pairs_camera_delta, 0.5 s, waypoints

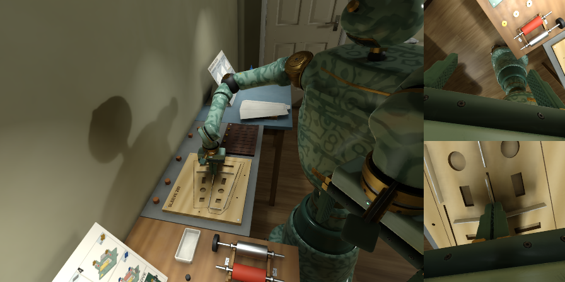R 8 136 994, 8 80 60, -99 -2 16, 2. L 202 147 309, 8 79 60, -43 -52 74, 110. Base. Camera 762, -8 -79 -60

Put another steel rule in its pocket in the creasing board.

R: position x=+1 y=+15 z=+10 grip=-2 | L: position x=+0 y=+0 z=+0
